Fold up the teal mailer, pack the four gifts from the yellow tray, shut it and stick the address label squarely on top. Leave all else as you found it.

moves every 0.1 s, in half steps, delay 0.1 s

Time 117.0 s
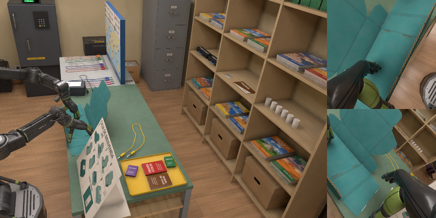C531 R404735547500600500576499565096t515488623i522606624m504606625r487607622l472605602e344690467 L365751616460591504409460505096t516509623i522394624m504395625r488393621l472397603e302702663

hold
hold
hold
Lt499499500m503477494
Lm503477495
Lm503478495
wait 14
R528528524501504502500t500509501i499490501m500489500r500489500l501492504
R555556548501508502500i499489501m500488500r500488500l501491505
R565570559502508504500t500508501i500494500r500494500
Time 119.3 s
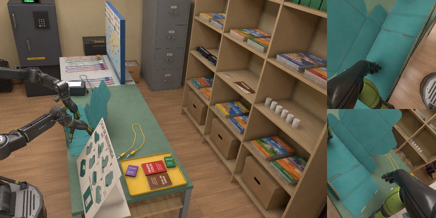C531 R406737548500600501576499564096t515490623i521603625m504604625r488604622l472603603e346691469 L365751616460592504409460505096t516509623i522394624m504394625r488393621l472397603e302702663

R563566558504508503500m500501500r500497500
R550556560507504505500t500509501i500496501m500499500
R529540559512498505500t500501500i500499500m500500499
R496516547513488509500t500507501i500496501m500497500
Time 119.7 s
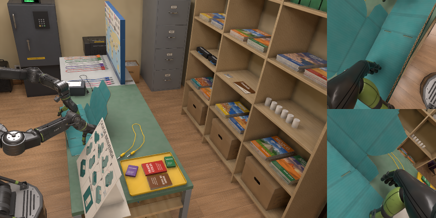C531 R418750561496600504579501561082t515499625i521596625m504597625r488596622l473596607e353698486 L365751616460592504409460505096t516509623i522394624m504395625r488393621l472397603e302702663

R467496528514480511500t500498500i500501500m500499500
R441480512507480505500
R424476504498486496500e486486453
R419480518495492494500i501500499
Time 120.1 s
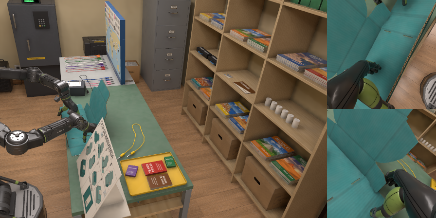C531 R412751568489599511572500570078t515501625i520595626m504594625r488595622l473596607e352700487 L365751616460592504409460505096t516509623i522394624m504396625r488393621l472397603e302702663

R426488539495498494500
R442504563496500496500
R459518574
R484534580498498501500 Lm503477494
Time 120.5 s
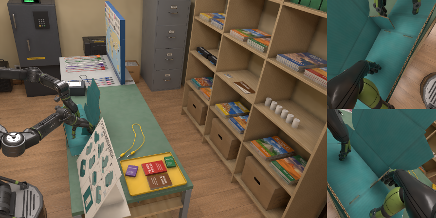C531 R396748575494600507570499571079t515500625i521594625m504594625r488595622l473596607e352700485 L365751616460592504409460505096t515509623i522394624m504395625r488393621l472397603e302702663

R504536567
R506504513497500499500
R505468455498500496500
R520452423497500495500e491464437 Lm502476494
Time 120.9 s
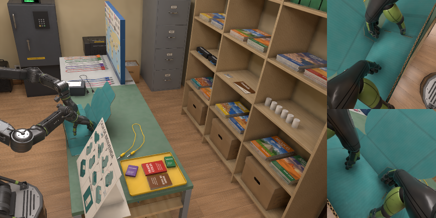C531 R394753587494600505570501572079t515500625i521594625m504594625r488595622l473596607e354703495 L365751616460592504409460505096t516509623i522394624m505395625r488393621l472397603e302702662

R533458414496500496500
R533470410494502496500
R518484406494504496500
R492500408496504496500
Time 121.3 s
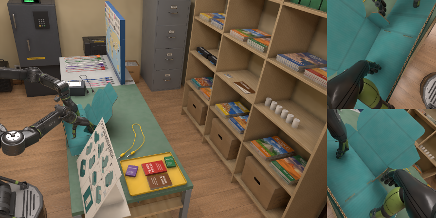C531 R400745569498600502570500571079t515500625i521594625m504594625r488595622l473596607e351697481 L365751616460591504409460505096t516509623i522394624m504395625r488393621l472397603e302702663

R468512413496504497500
R445522425
R434524439
R454518465
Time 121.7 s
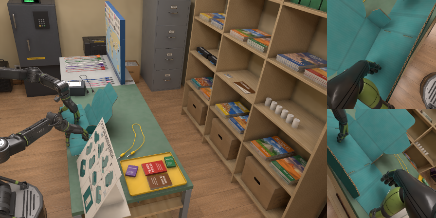C531 R394747550500600500572500569079t515500625i521594625m504594625r488595622l473596607e342694465 L365751616460591504409460505096t515509623i522394624m504395625r488393621l472397603e302702663

hold
Lm502478495
hold
hold
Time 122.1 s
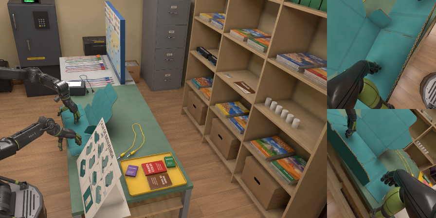C531 R388749545500600500572500569079t515500625i521594625m504594625r488595622l473595607e337694460 L365751616460591504409460505096t515509623i522394624m504395625r488393621l472397603e302702663

hold
Lm503478495
R503500501
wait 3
R503500501
R482500491
R442504473
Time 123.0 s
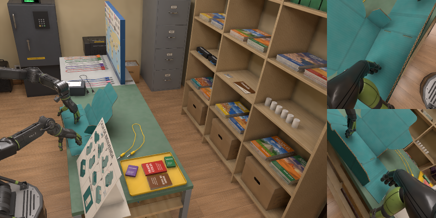C531 R388749545500600500572500569079t515500625i521594625m504594625r488595622l473595607e338694460 L365751616460592504409460505096t515509623i522394624m504395625r488393621l472397603e302702663

R417508472
R414506494 Lm503478495
R437504522e498496496
R478502545e525512523
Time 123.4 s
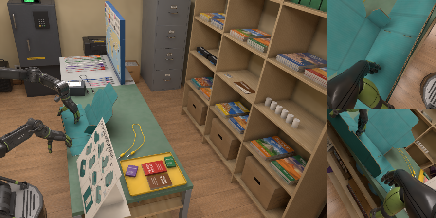C531 R373750541500600500572500569079t515500625i521594625m504594625r488595622l473595607e330691453 L365751616460592504409460505096t515509623i522394624m504395625r488393621l472397603e302702663

R519500555
R550500556
R561498559i500500501
R552496568
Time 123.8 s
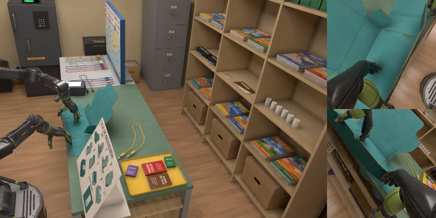C531 R374750551500600500572500569079t515500625i521594625m504594625r488595622l473595607e337695460 L365751616460592504409460505096t515509623i522394624m504395625r488393621l472397603e302702663

R527498576
R503498581
R478500576i500501499 Lt500499500
R453500568i500501499e522514549
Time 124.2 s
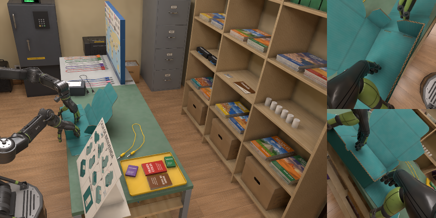C531 R380749567499600500572501569079t515500625i521593626m504594625r488595622l473595607e347700475 L365751616460592504409460505096t515509623i522394624m504395625r488393621l472397603e302702663

R447502546 L495520498
R457500521i500501500 L498520496497500513500
R490500494i500501500 L505518493498498519500
R542500468 L515516490500494527500m503478495
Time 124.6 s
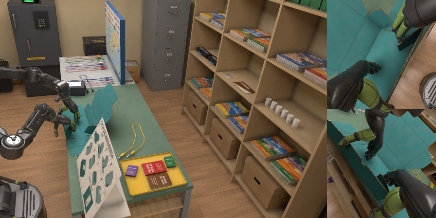C531 R370749577500600500572500569079t515500625i521595625m504594625r488595622l473595607e350703483 L365751616459591503409459505096t516509623i522394624m504396625r488393621l472397603e302702662

R571498445 L521514487499494534500t500499501m503477495
R562490427 L518510491498498537500i499499500
R546470430497496504500i500499500 L513512494497500535500m503474494
R537444453493492508500 L507514496496502529500i501495499
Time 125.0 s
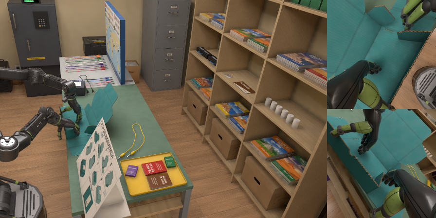C531 R379749569500600500572500569080t515500625i521595625m504594625r488595622l473595607e347699474 L368749615446584502416446500096t516511622i520398625m504399626r488393621l472397603e310698652

R533422477487490511500 L504514498496504524500i502494498m503473493
R530406489486490512500 L502514499497504521500t499502500i502492497m503472492
R521422496489492510500e521456519 L499516498497502517500t499504500i503492497m503472492
R510460497e511478513 Li502491497m503471492
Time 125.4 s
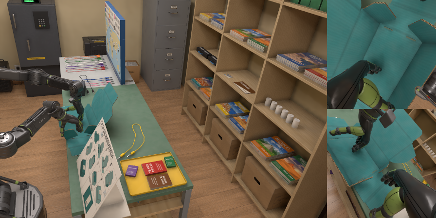C531 R388733559493599492567511574079t515500625i521594625m504594625r488595622l473595607e349691474 L371748615431573502427431500095t516509623i520399626m504398626r488393621l472397603e315695641

Re503498505 Li502490496m503470491
Li502489496
R501500502500500500500 Li503489495m503470490
R504492525494494505500 L494510496495502503500i503488495
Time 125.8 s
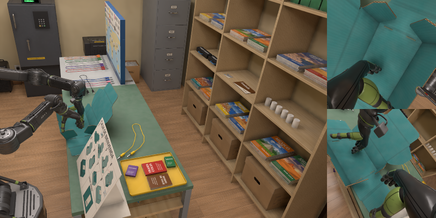C531 R389728558491599490565514575079t515500625i521594625m504594625r488595622l473595607e350688475 L371747615430571502429430500096t515512623i520398626m504397626r488393621l472397603e316694639

R506476566484486513500 L492494497495502498500i503488495m503469490
R503474595478482518500 L489476505496502493500i502490496m503472490
R495488603475486517500 L481460521496500488500i499500500
R486514592477492516500 L471442537496500484500i498504502m500491496
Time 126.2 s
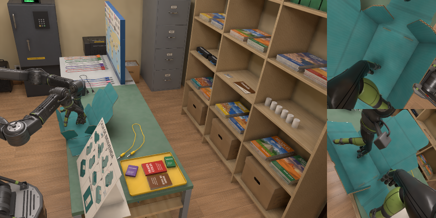C531 R390725569484597479557526578079t515500625i521594625m504594625r488595622l473595607e357685491 L370745614433574502426433501096t515512623i523390622m507377621r488393621l472397603e315694644

R478542580479498513500e512500606 L460426549498500479500m497514506e453482590
R475564566483502511500 L455424563499500471500m497519508e442478598
R478570555487504509500 L457434575498498470500m498521507
R483566542489504505500 L467454586498498470500m499514504
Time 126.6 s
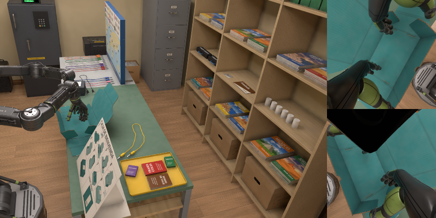C531 R386733587474590464551544574079t515500625i521594625m504594625r488595622l473595607e360685515 L364732624446584502416446501096t515512623i521395624m505380622r488393621l472397603e305691663

R491554527495502503500 L477478592499496471500
R495544512498502501500 L483496596500496469500
R498538501 L486506603501494466500m500501500
R499534498 L487512605500494469500
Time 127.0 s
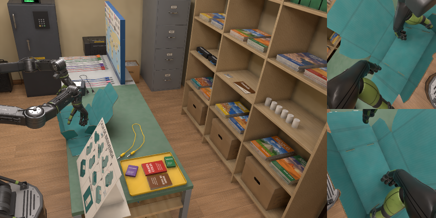C531 R384744593470586459550550570079t515500625i521594625m504594625r488595622l473595607e359691524 L359726641464593500407464499096t515512623i521395625m504393626r488393621l472397603e287692680

R497534499 L490514601500494469500
R497532499 L494518586502494472500e428506529
R498530496 L501522564502496481500
R499522494 L505518538501496488500
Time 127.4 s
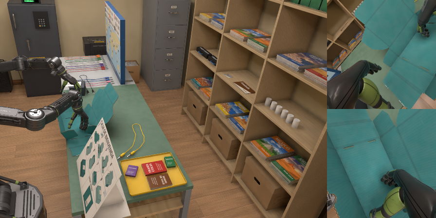C531 R383752593471586459551550570079t515500625i521594625m504594625r488595622l473595607e358695525 L358730664488599499401488495096t515512623i521395625m504393626r488393621l472397603e268695689

Ri501504500 L504508513500498496500
R497520490m500503500
Ri501507500m500504500
R495518489i501509500m500505500
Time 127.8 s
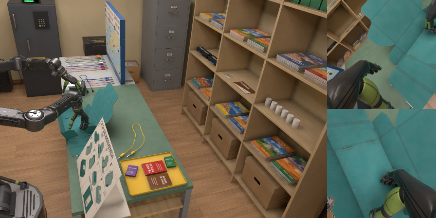C531 R384754594472588462552547571075t515500625i521589625m504591625r488595622l473595607e358695524 L359733671495600500400495493096t515512623i521395625m504393626r488393621l472397603e265696690

Ri501510500m500506501
Ri501511499
Ri501512499m500506501
Ri501513498m500506500
Ri501514497
R496518491i501515497m499506500 L506504495501496502500
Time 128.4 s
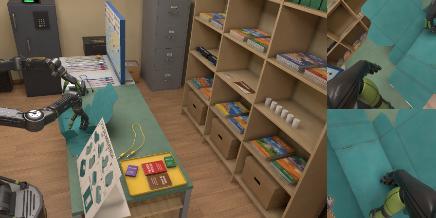C531 R384753594472588462552547571076t515500625i521589626m504593625r488595622l473595607e358695524 L359733671495600500400495493096t515512623i521395625m504393626r488393621l472397603e265696690

R496510491i501516497m499507500 L523522484498484510500
R496504491i501516497 L538538472496472515500
R496498491i501515497 L542544468497468517500
R493492490496506504500i501514497m499504501 L537542471498472514500
